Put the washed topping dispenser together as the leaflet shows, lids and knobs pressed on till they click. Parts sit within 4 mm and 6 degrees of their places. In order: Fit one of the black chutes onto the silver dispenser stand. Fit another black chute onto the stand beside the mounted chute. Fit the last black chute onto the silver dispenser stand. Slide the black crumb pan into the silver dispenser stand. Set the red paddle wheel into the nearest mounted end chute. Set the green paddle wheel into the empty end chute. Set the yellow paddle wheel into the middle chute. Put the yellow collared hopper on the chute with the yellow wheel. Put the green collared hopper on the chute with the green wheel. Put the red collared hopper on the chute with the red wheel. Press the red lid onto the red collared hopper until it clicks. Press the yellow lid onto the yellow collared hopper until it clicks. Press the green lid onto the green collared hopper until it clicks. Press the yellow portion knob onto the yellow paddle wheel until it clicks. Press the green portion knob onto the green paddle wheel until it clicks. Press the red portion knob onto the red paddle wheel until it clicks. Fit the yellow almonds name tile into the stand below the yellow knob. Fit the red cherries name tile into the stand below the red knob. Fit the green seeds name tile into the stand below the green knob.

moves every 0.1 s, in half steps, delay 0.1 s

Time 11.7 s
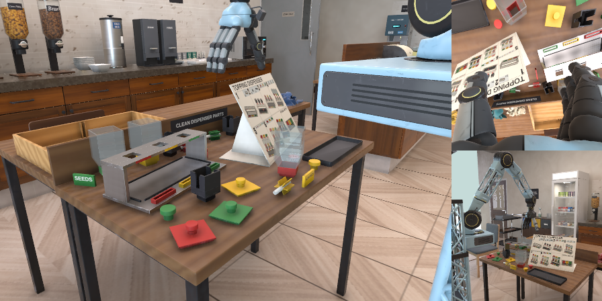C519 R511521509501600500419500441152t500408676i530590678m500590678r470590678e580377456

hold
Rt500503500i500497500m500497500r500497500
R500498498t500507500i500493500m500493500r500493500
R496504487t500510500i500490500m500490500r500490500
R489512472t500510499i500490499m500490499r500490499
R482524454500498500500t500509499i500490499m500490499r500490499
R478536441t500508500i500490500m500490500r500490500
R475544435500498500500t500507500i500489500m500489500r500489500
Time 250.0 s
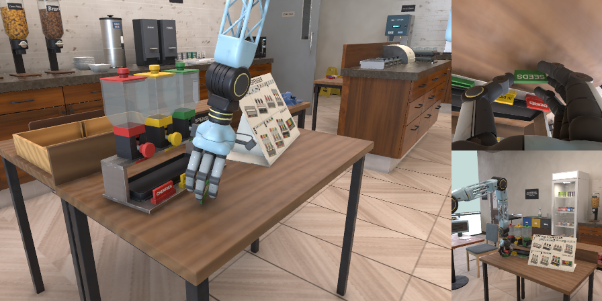C519 R486592445478598502479498402065t500462676i530531677m500550679r470530677e540415440

R505456576501510508500t500501500i500505501m500485499e542470528
R506454601502514513500t500502500i500504501m500488499r500504501e535468519
R506464601501516514500t500502500e509474494
R509476587501514514500r500502500e488482477
R505480574501514514500t500505499e480490474
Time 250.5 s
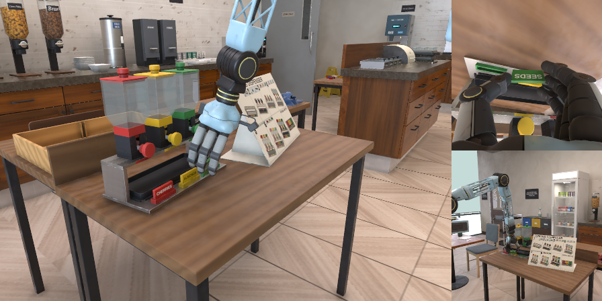C519 R488583466469595506469496405066t500457676i530536678m500546679r470536678e546409443

R503482572501516514500t500506499i500499500m500487498r500499500e476496473
R504488568500522520500t500508499
R501490561502524525500m500486498r500498500
R496508542502520523500i500499499m500489498
R498526522501514516500t500507499
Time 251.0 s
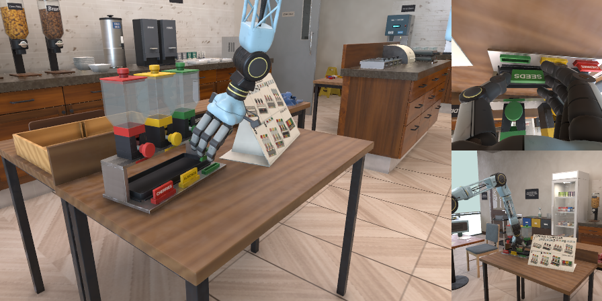C519 R488580482455588513454490412065t500457676i530535678m500546679r470535678e540411437

R499538506r500501500
R498534498t500506499i500501500m500490499
R499520496
Rt500507499
Rm500487499r500499500
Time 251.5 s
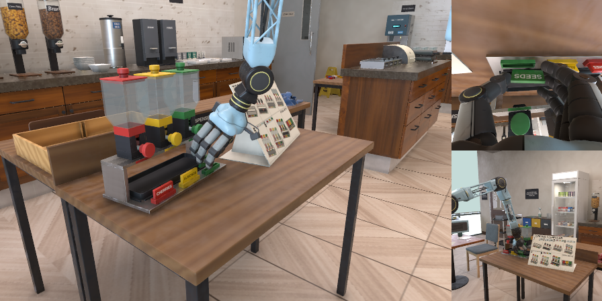C519 R487586483452587514452488413065t500457676i530535677m500546679r470535678e536417437

hold
Rt500508498m500488498
Rm500489498
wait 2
R504506503500504502500
R505512505502504502500
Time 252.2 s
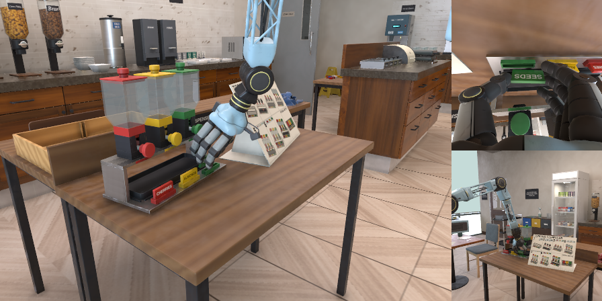C519 R487586483452587515452488413065t500458676i530535677m500546679r470535678e536418437

R508514503
R504512503t500507499i500499500
R506508501m500488499
R509504504
R511502504
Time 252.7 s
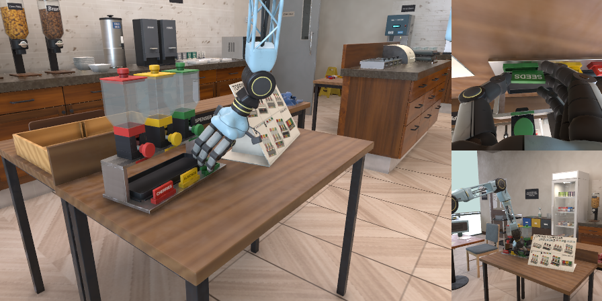C519 R489589484452586516450488414065t500458676i530535677m500546679r470535678e535420436

R511502506
R509502508496502497500
R506502511495502493500
R502500511494500491500
R500498512494500489500
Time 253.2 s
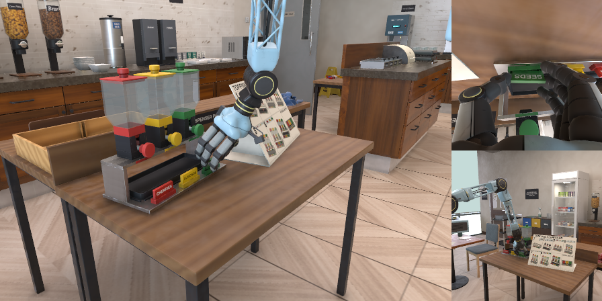C519 R491590485455588515449488415065t500458676i530535677m500546679r470535678e538419441

hold
R499498504499500496500
R500500500t500506499i500501500
hold
Rm500488498
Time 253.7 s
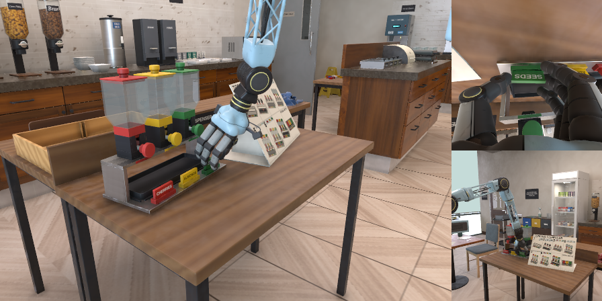C519 R491590487459590513449489415065t500458676i530535677m500547679r470535678e542419444

hold
hold
R500502500499500496500
R498502500497500493500
R498502500496500491500
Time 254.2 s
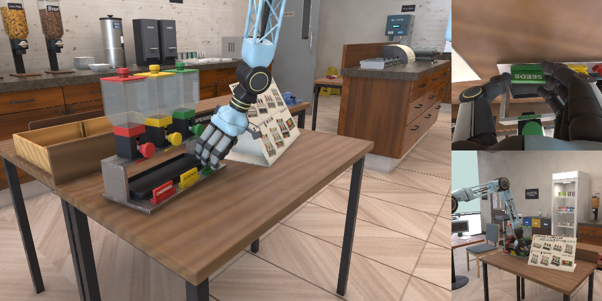C519 R491590487461591512449489415065t500458676i530535677m500546678r470535678e544419446

R501504496496500489500e538502537
R498502502498502489500m500487498
R493504505499502492500t500507499i500499500e514506515
R493504505499502494500
R496502501497500491500m500487499
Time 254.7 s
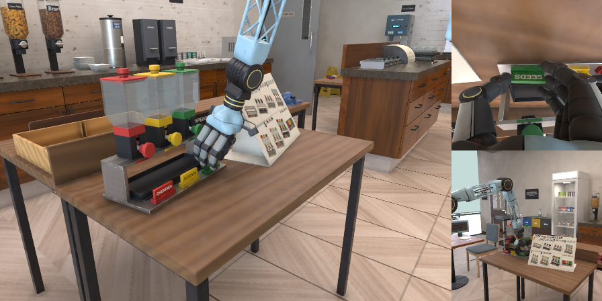C519 R490591487468594510447491415065t500458676i530535677m500547678r470535678e547420450

R494502499498500489500e418506416
R496502499498500487500
R498504502498502487500
R494504499500500488500t500506500m500488499
R492506499502500488500
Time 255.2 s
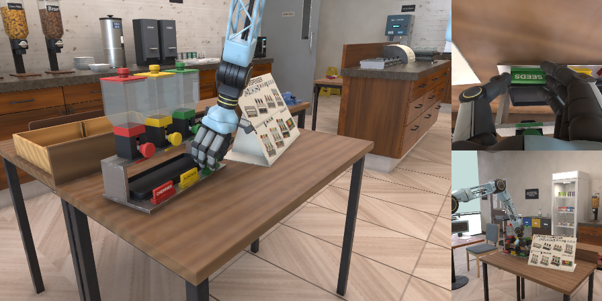C519 R489591487476597509447494416065t500458676i530535677m500547678r470534678e532422434

R496506499503500492500i500501500
Rt500506499
Rr500501500
Rm500489499
hold
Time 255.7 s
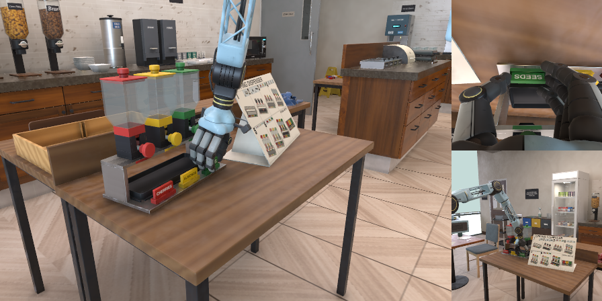C519 R488592487480598510447498415065t500457676i530535677m500546678r470535678e526425426

hold
R498504500t500504499m500493499
Rt500501500m500499500
Rt500499500m500501500
R498504500i500501500r500501500
Rt500499500i500502500m500501500r500502500
Rt500499500m500501500
Rt500495500i500505500m500504500r500506500
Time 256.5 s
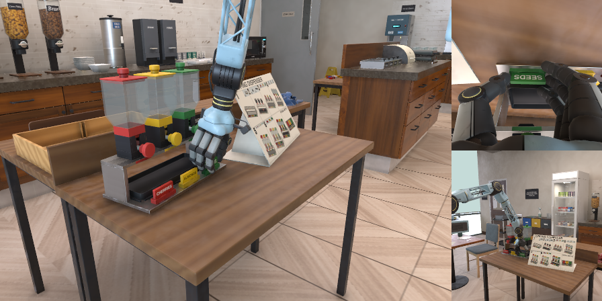C519 R488592487480598510447498415069t500455676i530537677m500548678r470536678e525425426

Rt500491500i500511500m500507500r500514500
Ri500512501r500517500
Rt500496500m500504500r500516500
R502494500m500500499r500509500
R502484498m500498500r500499500
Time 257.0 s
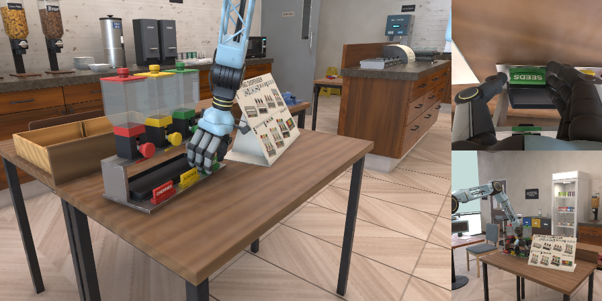C519 R488592487480597510447498415083t500448676i530548678m500554678r470553678e526425426

R512468492r500495500
R528452483m500497500e522442502
R548438472m500497500e535420506
R559428468e546408506
R562424462
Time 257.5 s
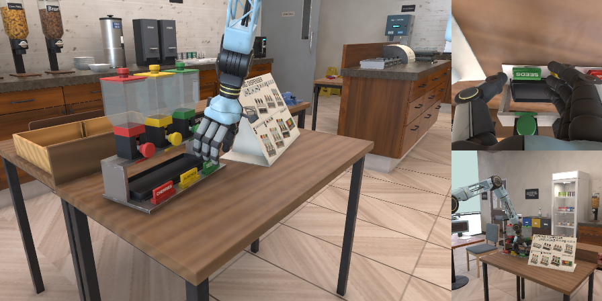C519 R496580482480597511447498415079t500448676i530549678m500550678r470550678e533409427

R560424462
R555430467
R548440472
R536456480
R523472486
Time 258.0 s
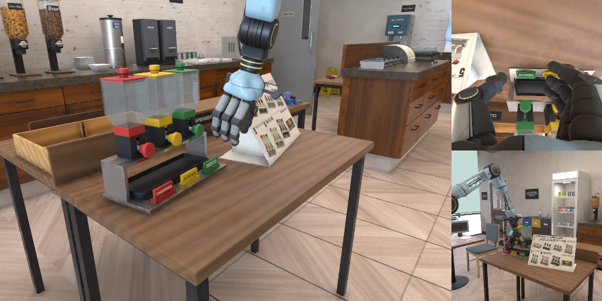C519 R509563474480597511447498415079t500448676i530549678m500550678r470550678e544390425

R514486492
hold
hold
hold
hold
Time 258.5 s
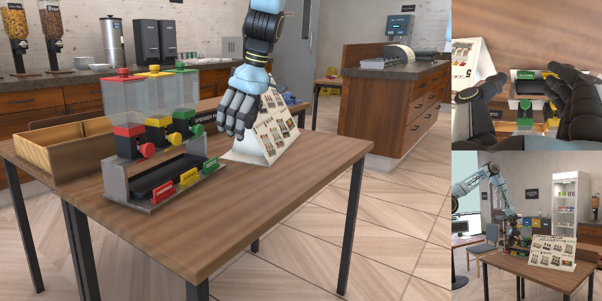C519 R510561473480597510447498415079t500448676i530549678m500550678r470550678e545388424

hold
hold
hold
hold
hold
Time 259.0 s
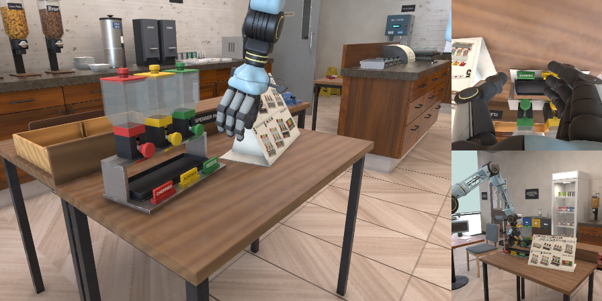C519 R510561473480598510447498416079t500448676i530549678m500550678r470550678e545388424

hold
hold
hold
hold
hold
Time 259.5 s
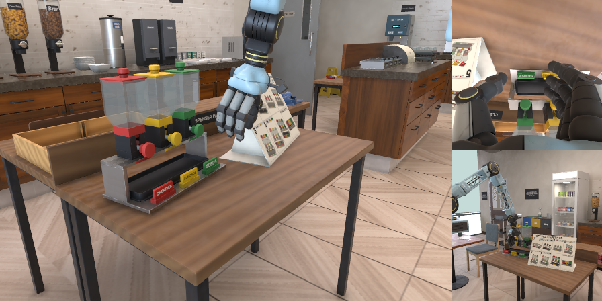C519 R510561473480598510447498416079t500448676i530549678m500550678r470550678e545388424

done
